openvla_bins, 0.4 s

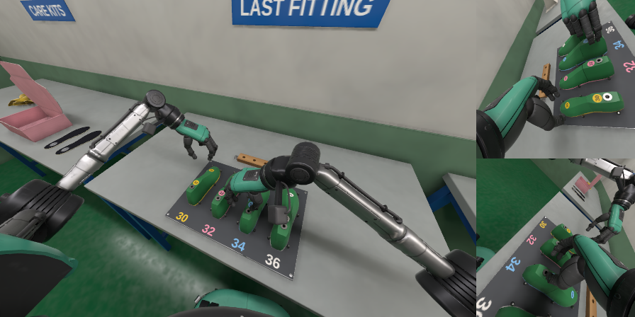R 14 126 439, 0 71 70, -92 -28 27, 37, tips 15 20 124, 24 73 125, 6 72 125, -10 41 64, -21 39 58. L -128 -9 567, 3 73 68, -100 1 3, 38, tips 15 -20 124, 23 -74 125, 6 -73 125, -10 -40 66, -22 -39 59. Base. Camera 1356, -1 -72 -69

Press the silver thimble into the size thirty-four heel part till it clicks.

124 132 135 126 130 126 100 128 128 128 128 128 128 128 128 128 128 128 129 128 128 129 128 128 128 128 128 128 101 128 128 128 128 128 128 128 128 128 128 128 128 128 128 128 128 128 128
